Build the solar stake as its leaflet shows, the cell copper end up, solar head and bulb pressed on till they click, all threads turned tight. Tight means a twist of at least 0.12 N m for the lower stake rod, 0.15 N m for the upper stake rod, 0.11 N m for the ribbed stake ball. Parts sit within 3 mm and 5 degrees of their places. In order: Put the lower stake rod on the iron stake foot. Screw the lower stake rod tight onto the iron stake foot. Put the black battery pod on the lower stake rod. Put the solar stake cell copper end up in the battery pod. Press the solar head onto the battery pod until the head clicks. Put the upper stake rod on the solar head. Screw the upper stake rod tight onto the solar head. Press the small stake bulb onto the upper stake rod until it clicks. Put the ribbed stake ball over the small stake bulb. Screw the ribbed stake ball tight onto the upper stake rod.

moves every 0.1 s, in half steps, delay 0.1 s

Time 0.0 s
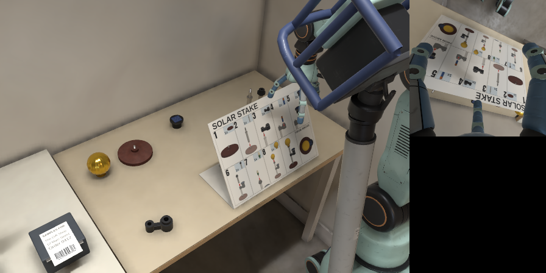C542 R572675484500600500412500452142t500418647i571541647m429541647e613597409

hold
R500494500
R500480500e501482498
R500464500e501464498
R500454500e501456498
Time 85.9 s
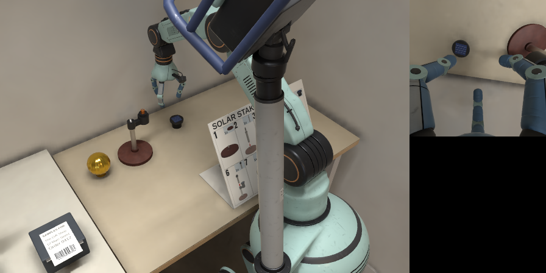C542 R469711540500600500404500471076t500454646i540523647m460523646e517613478

R531596537
R517590519
R509574508
R504552502
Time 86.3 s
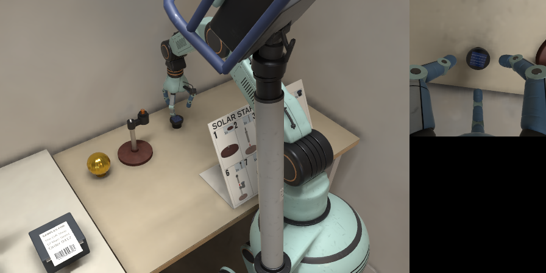C542 R476731548501600500404500472076t500454646i540523647m460523646e517623487

R500526500
hold
hold
R496514498498500501500
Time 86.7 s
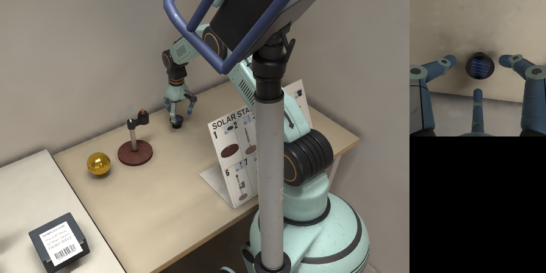C542 R477738549501600500404501472076t500454646i540523647m460523646e516626488

R493528498t500504500i497498500m504498500
R494530499t500506499i493495499m507495499
R497524500t500504500i496498500m504498500
R499514498501502502500t500512500i490494500m510494500
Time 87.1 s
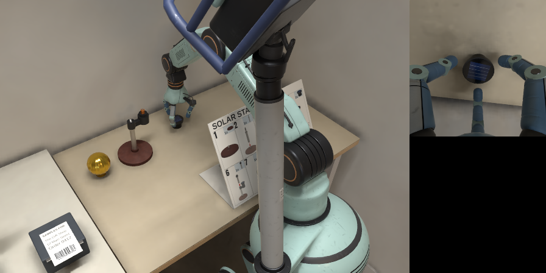C542 R476743548500600500404500472070t500457646i537521647m463522646e515629490

Rt500503500i496498499m504498500
R498500501500500500500t500511498i485491496m514491497
Rt500504500i496498500m504498500
R500500500t500501500i500500501m501500500
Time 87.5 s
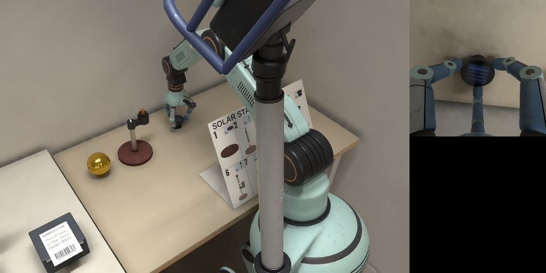C542 R475744548500600500404500473051t500465646i529516645m471516646e514631490

Rt500509498i490494497m511494497
Rt500517494i478487490m522487490
Rt500521492i473485487m527484487
R500496500
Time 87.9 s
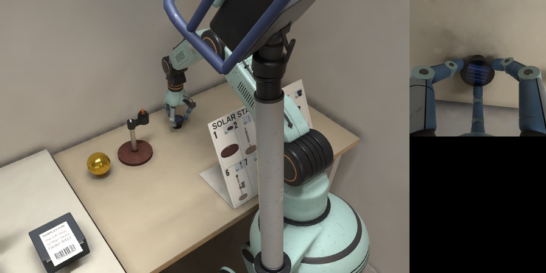C542 R475744548500600500404500472049t500467646i528516646m472517646e514630490

R499474498500506500500i475486488m525485488
R498446497500514500500
R489420489500532500500
R479408476500548500500
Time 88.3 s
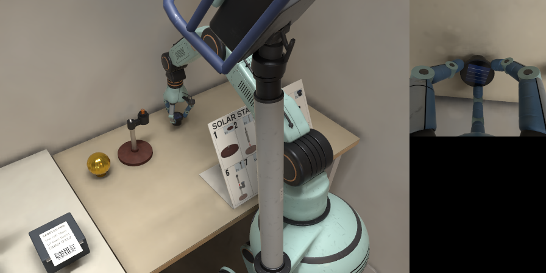C542 R475739548500600500403500477049t500467646i528516646m472517646e515627488

R465406459499562498500
R454408444499572498500
R445412436498578501500
R445416436498578501500
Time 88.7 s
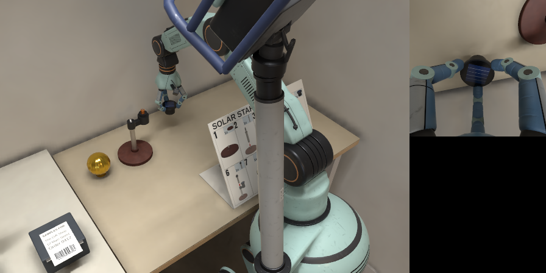C542 R468718540500600501402500522049t500467646i528516646m472517646e516615479

R444414434497578500500
R444418434497574500500
R445422436500568500500
R452438444500556500500
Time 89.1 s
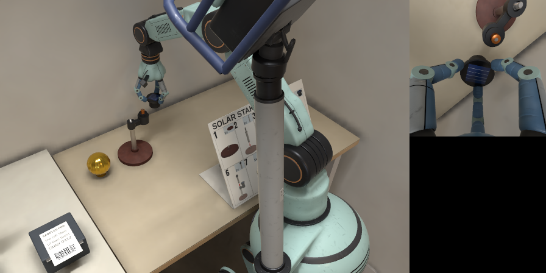C542 R455698524500600500435500576049t500467646i528516646m472517646e515606467

R464478460497540500500
R480522478497522500500
R492528493498510501500
hold
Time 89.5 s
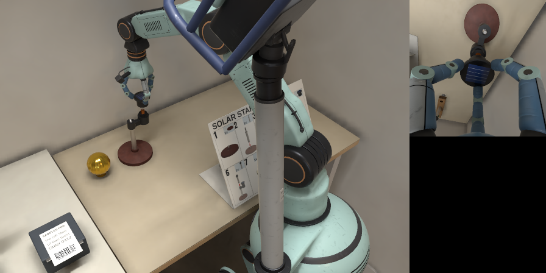C542 R448695516500600500456500590049t500467646i528516646m472517646e513606465

R502500499
hold
hold
R500506500
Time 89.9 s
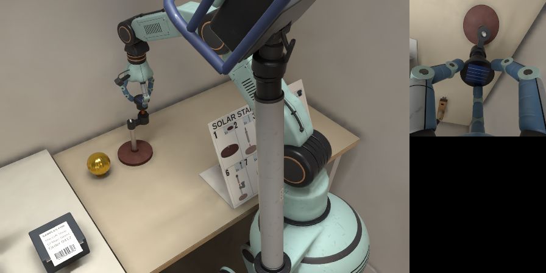C542 R448696516500600500457500590049t500467646i528516646m472517646e513607465

R500510500
R500512500
R500510500
R501510502
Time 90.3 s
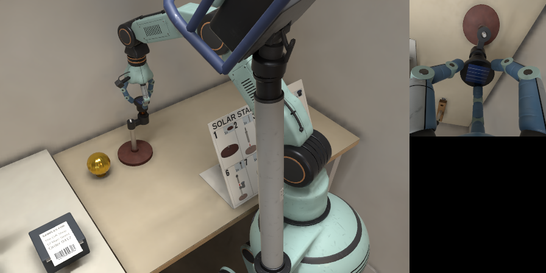C542 R448698516500600500457500590049t500467646i528516646m472517646e512607465

R501512502502500499500
R500512500
R499512498
R500512500
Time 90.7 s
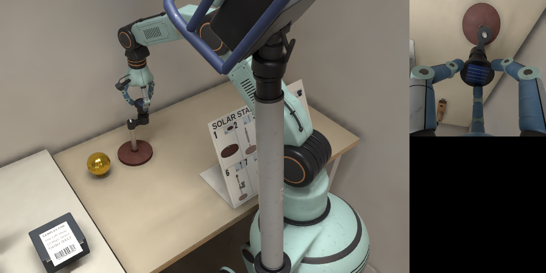C542 R448700516500600500457500590049t500467646i528516646m472517646e512608465

R500510500
R500508500
R500506500i475487488m525484488
R500506500
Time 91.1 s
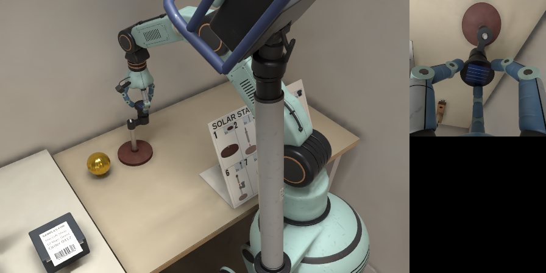C542 R448702516500600500457500590049t500467646i528516646m472517646e511608466

R500508500
R500508500
R500500500
hold
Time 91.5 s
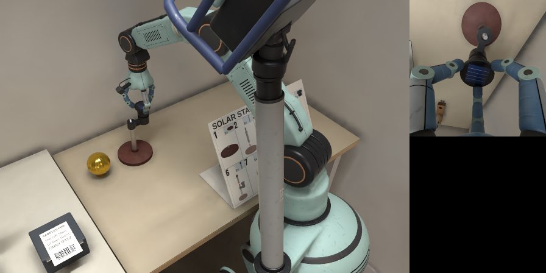C542 R448703516500600500457500590049t500467646i527516645m471516646e511609466

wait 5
R500502500
R500506500498500501500
R500508500
R500510500i476485489
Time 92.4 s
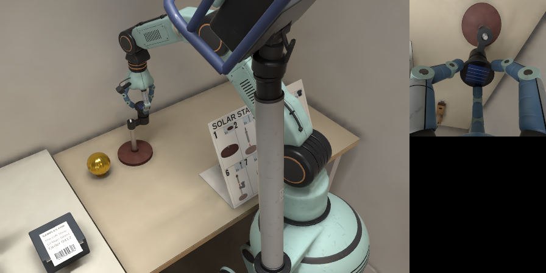C542 R448703516500600500457500590049t500467646i527516645m471516646e511609466

R500510500
R500510500
R500512500
R500514500
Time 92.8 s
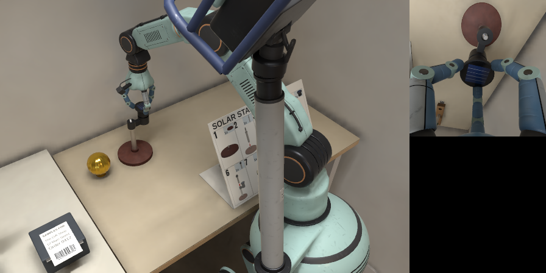C542 R448704516499600500457500590049t500467646i527516645m472516646e511609466

R499514498
R499516498
R500516500
R500518500
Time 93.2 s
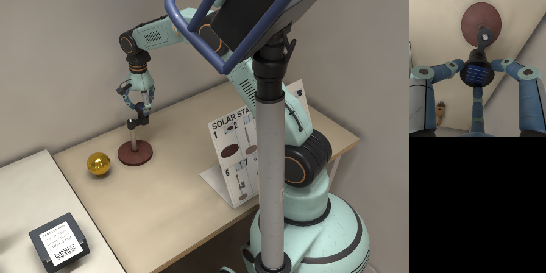C542 R448705516499600500457500590049t500467646i527516645m471516646e511609466

R499520498
R499518498
R499518498
R499522498
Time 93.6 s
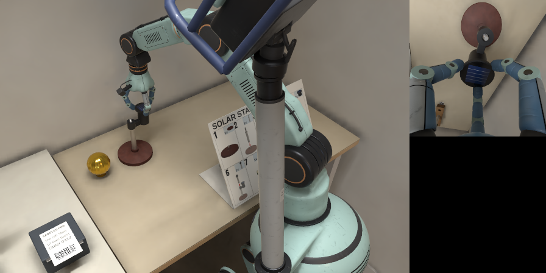C542 R448706516499600500457500590049t500467645i527516645m471516646e511609466

hold
R498500501
hold
hold
hold
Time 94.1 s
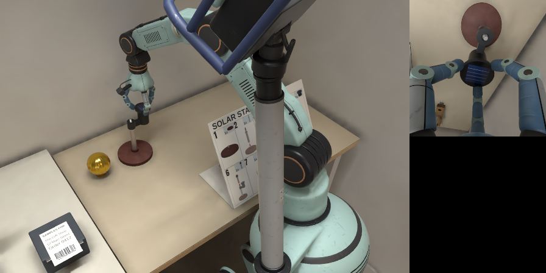C542 R448705516500600499457500590049t500467645i527516645m471516646e511609466

hold
hold
R500500500
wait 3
R500500500
hold
hold
Ri475487488m525485488
Rt500516495i480489492m521488492
R500502500t500506499i492496498m508495498
R500504500t500499500i501500500m499500500
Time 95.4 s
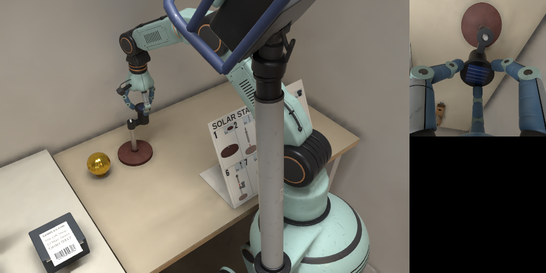C542 R448705516499600500457500590049t500467646i527516645m471517646e511609466

Rt500497500i503501500m498501500
Rt500495500i504502500m496502500
Rt500488500i511506500m490506500
Ri511506501
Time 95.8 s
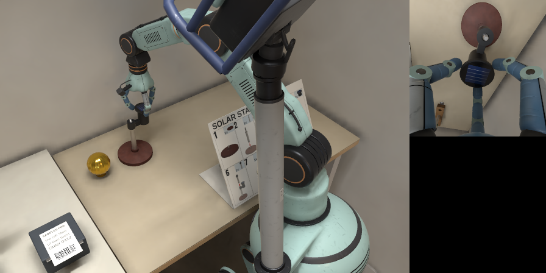C542 R448706516500600500457500590061t500460646i532519646m466519646e511609466

Rt500494501i508504501
Rm498502500
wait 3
R500498500t500505500i496498500m504497500
R500476500t500503500i498499500m502499500
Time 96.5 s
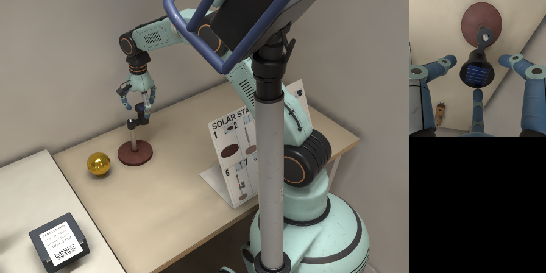C542 R448706516500600500457500590075t500454647i540523647m460523646e511609466

R504452502500500497500t500509498i489494498m511493498
R535454516t500505500i495498500m504497500
R570472535500498500500t500505500i496498500m504498500
R596494549500496500500t500503501i497498501m503498501
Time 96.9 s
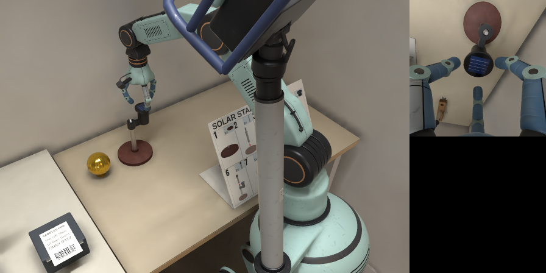C542 R453698519501600500456500590059t500462646i532519646m468519646e516605466

R604508553500494500500t500504499i494496499m506497499
R610514557500494500500t500513497i483490495m517490495
R608514555502494499500t500504499i496498499m503498499
R607516554500494497500t500498501i503502501m497502501
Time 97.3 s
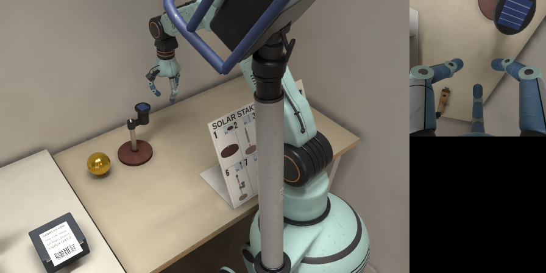C542 R473699529500600500453500588045t500468646i526515645m474515645e524601468

R608516555500494497500i508505503m492505503
R610516557502494499500m495503502
R610514554500494500500
R610514554500494500500
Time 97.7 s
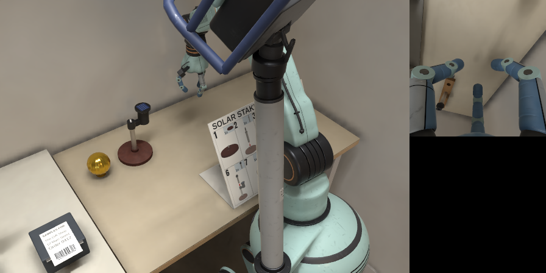C542 R500703542500600500449500586051t500466646i529517647m471517646e534600473

R607516554500494497500
R610516557500494497500
R610516557502494499500
R607514554502494499500
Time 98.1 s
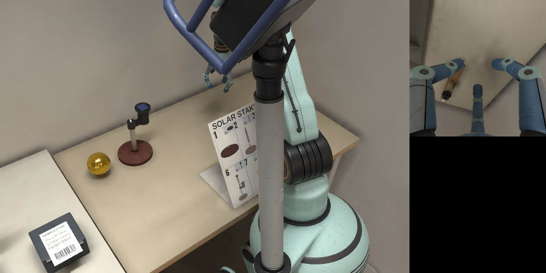C542 R524706554500600499445500583051t500466646i529517647m471517647e542603481

R608516555502494499500
R608516555502494499500
R608516555502494499500
R602524550
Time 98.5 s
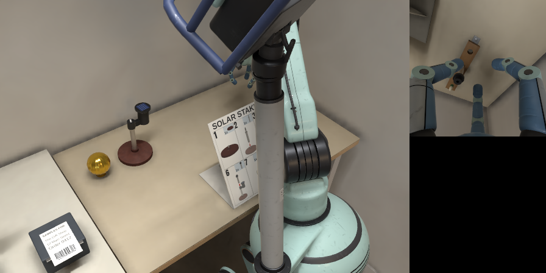C542 R544709564500600500441500581051t500466646i529517647m471517647e548607487

R586534542500496497500
R554544527
R521548511
R504534502
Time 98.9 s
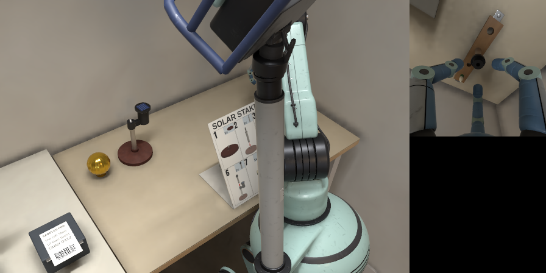C542 R562716573500600499439501579052t500466646i529517647m471517647e556615496

hold
hold
hold
R495520504501500502500
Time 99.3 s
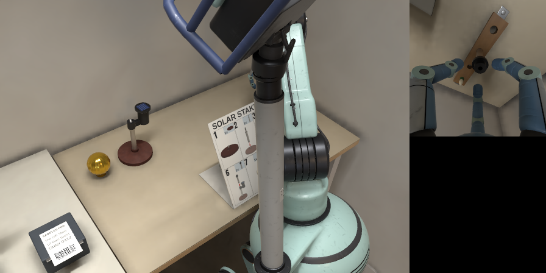C542 R563720574501600500439501579052t500466646i529517647m471517647e557617497

R494538505t500503500i497498500m503498500
R496542505t500504499i494497498m505497498
R500532503t500504500i496498500m504498500
R500518500t500511500i490494500m510494500
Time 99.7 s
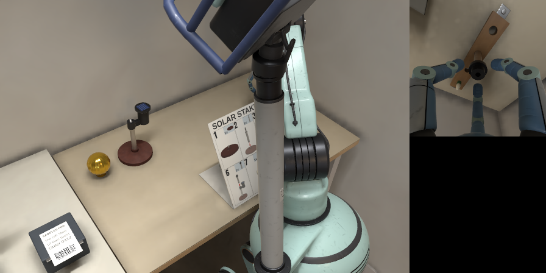C542 R562727575500600500439500579044t500469646i526515646m474515646e556621500

Rt500510501
R500500500t500502499i497498499m502498499
R500500500t500506497i490494496m509495496
Rt500513494i483490491m517491491
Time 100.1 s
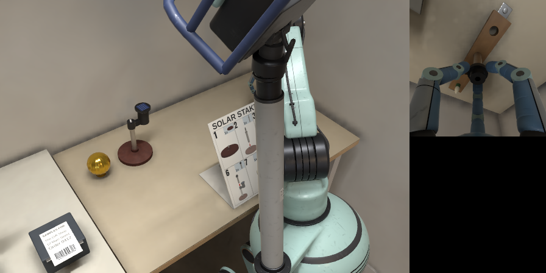C542 R562729575500600500439500579032t500476646i520512646m479512646e556621500

Rt500516494i481489490m520489490
hold
Rt500514494
R500494500
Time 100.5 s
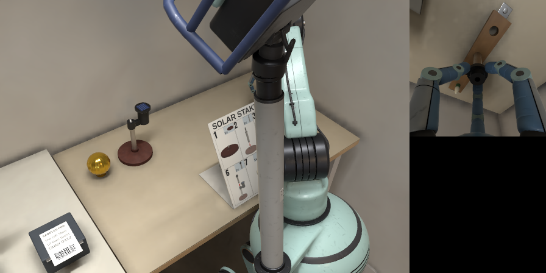C542 R562729575500600500439500579028t500478646i519511646m481511645e556621500

R500472500498500501500
R499444498498498501500
R489418493500488500500
R473410485500478500500
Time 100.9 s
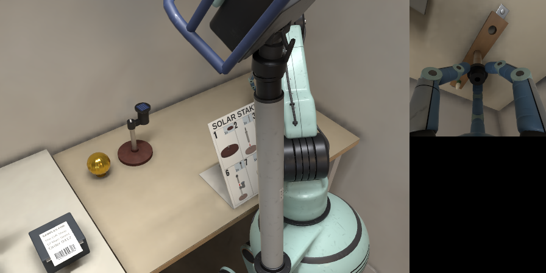C542 R562722575500600500438500579028t500478646i519511646m481511645e556618499

R440424468500462500500
R410448453500446500500
R396460444500436500500
R395464442498432501500
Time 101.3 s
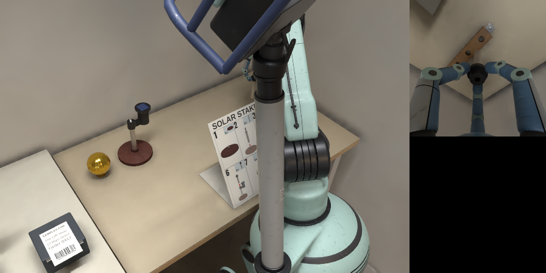C542 R547706566500600501416499554028t500478646i519511646m481511645e549606486

R399464444498428501500
R399464444500424500500
R395462442500420500500
R396464444498418501500
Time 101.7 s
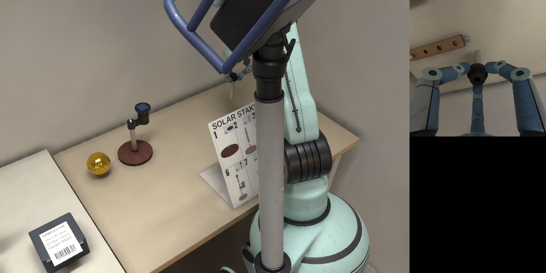C542 R527699556500600501400500508028t500478646i519511646m481511645e543600478

R396462444498414501500
R399464444500414500500
R399464444500414500500
R399464444498412501500
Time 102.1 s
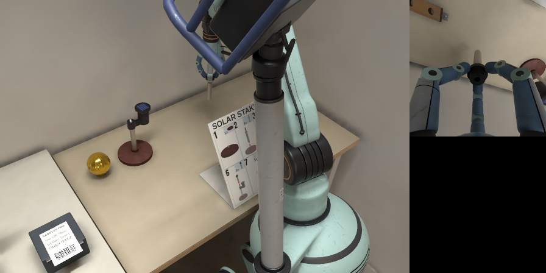C542 R502690542500600501420500441028t500478646i519511646m481511645e535596467

R399464444498414501500
R396464444498414501500
R397464446500416500500
R396464444500418503500
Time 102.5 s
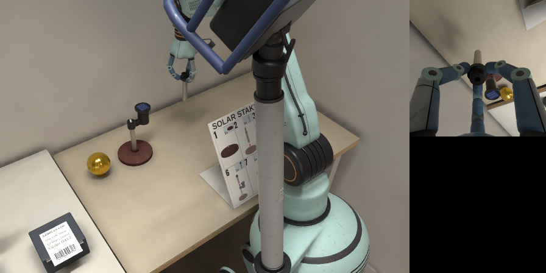C542 R482683531500600500465500406028t500478646i519511646m481511645e531596463

R398464443500420503500
R399466444500426500500
R396466444500430500500
R399474444498434501500
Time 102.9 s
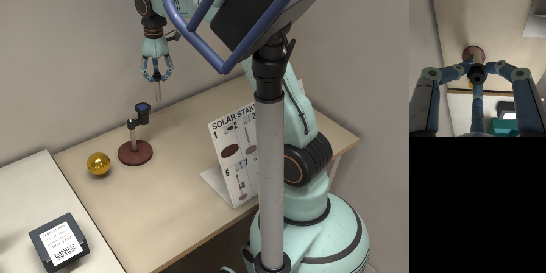C542 R457674517500600501530500405028t500478646i519511646m481511645e520599460

R411504450498440501500
R429538461498452501500
R460554478500468503500
R484552492500480503500
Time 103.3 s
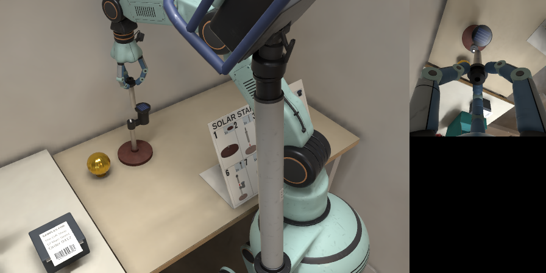C542 R440677507500600500566500425028t500478646i519511646m481511645e511605460

R499530498501490502500i481491490m517489491
hold
hold
R500500500
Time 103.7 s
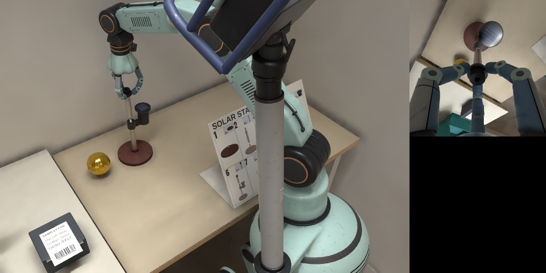C542 R439683507500600501571501430028t500478646i518511646m480511646e511606460

R500502500
R501506502497500500500
R500508503
R501510504
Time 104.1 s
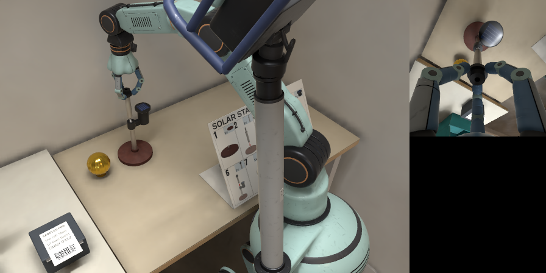C542 R439684507500600499571500430028t500478646i518511646m480511646e510606461

R500510503
R500510500
R500510500
R500508500
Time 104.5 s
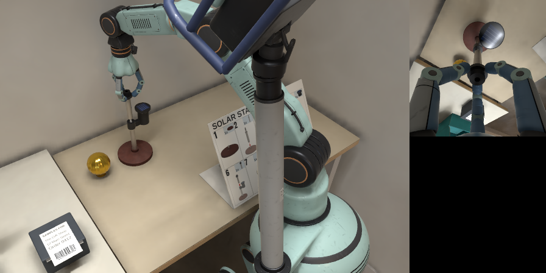C542 R439686507500600499571500430028t500478646i518511646m480511646e510607461

R500506500i482489491m518490491
R500506500
R500506500
R500506500
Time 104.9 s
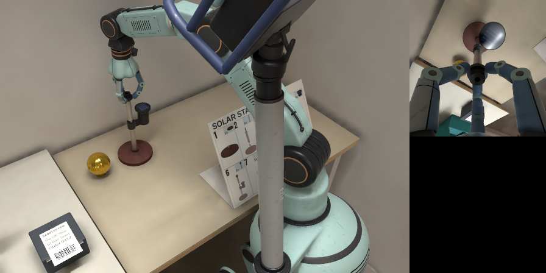C542 R439687507500600499571500430028t500478646i519511646m481511646e510607461

R500506497
R500506497
R499506498
R499510498
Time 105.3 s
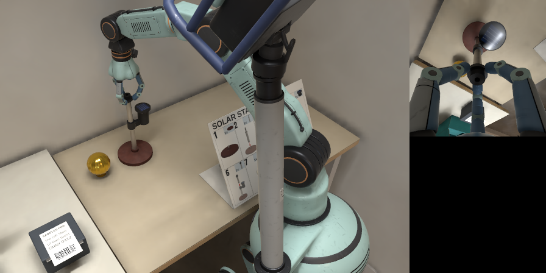C542 R439688507500600499571500430028t500478646i518511646m480511646e510607461

R500500500
hold
hold
hold
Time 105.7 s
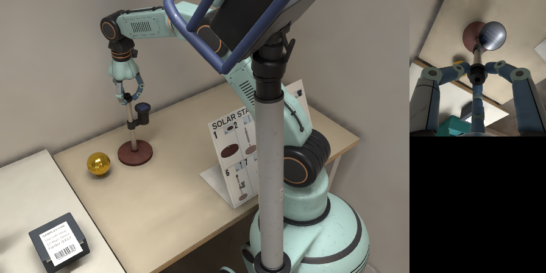C542 R439688507500600499571500430028t500478646i518511646m480511646e510607461

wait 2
R499500498500550500500
R499500498499600498500t500512494i484491491m517491491
R499500498499618498500t500512495m516491492
R500500500499620498500i484492492
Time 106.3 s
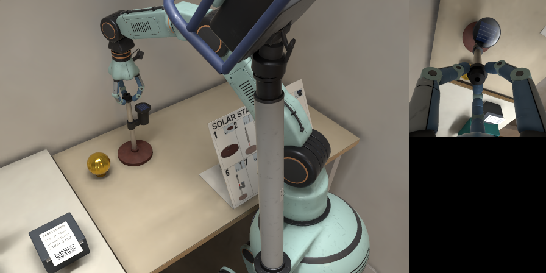C542 R439688507500600499531499405028t500478646i519510646m481511646e509607461

R502500499500622500500m515492493
R500500500500620500500t500511495i485492492
R499500498499620498500
R500500500499618498500
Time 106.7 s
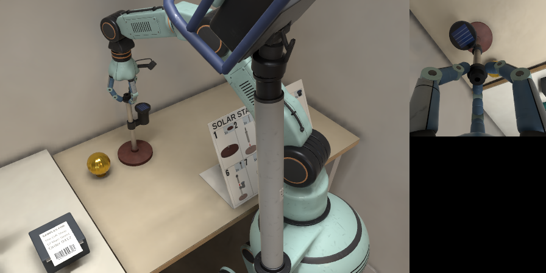C542 R439688507500600500445499417028t500478646i519511646m481511646e509607461

R500500500499620498500
R502500499499618498500
R502500499499620498500
R500500500500620500500
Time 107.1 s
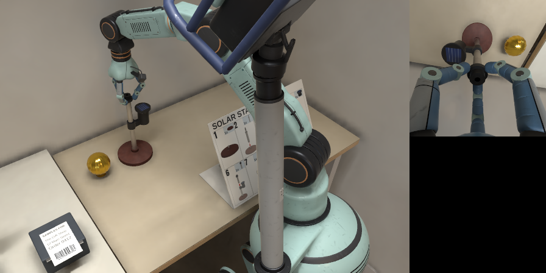C542 R439688507500600499400500491028t500478645i519511646m481511646e509607461

R500500500500622500500
R502500499499622498500
R502500499499620498500
R502500499499618498500t500510496i485492493m514491493
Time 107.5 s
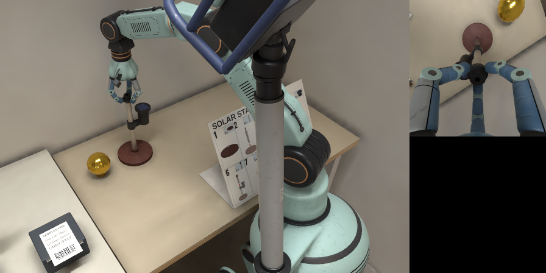C542 R439689507500600499424500565028t500478645i519511646m481512646e509607461

R500500497500618500500
R502500499500622500500
R502500499499620498500
R499500498499620498500
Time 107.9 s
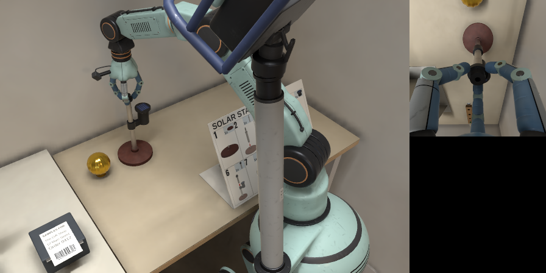C542 R439689507500600500503500600028t500478645i519511646m481512646e510607461

R499500498499622498500
R502500499500620500500
R502500499500618500500
R500500497499620498500
